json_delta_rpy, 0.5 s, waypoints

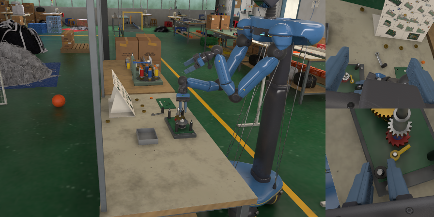R 573 -35 885, 9 54 -84, 99 -16 0, 25. L 580 5 1208, 77 -33 -54, -22 -94 25, 94. Base. Camera 1076 1708 1621, -19 -91 -37, -98 19 3

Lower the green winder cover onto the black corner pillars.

{"right": {"position": {"x": 2.1, "y": -12.4, "z": 44.0}, "rotation": {"roll": -1.8, "pitch": -3.2, "yaw": 5.9}, "grip": 0.38}, "left": {"position": {"x": 0.2, "y": 0.0, "z": 0.0}}, "base": {"forward": 0.0, "left": -0.2, "turn_left": 0.0}}
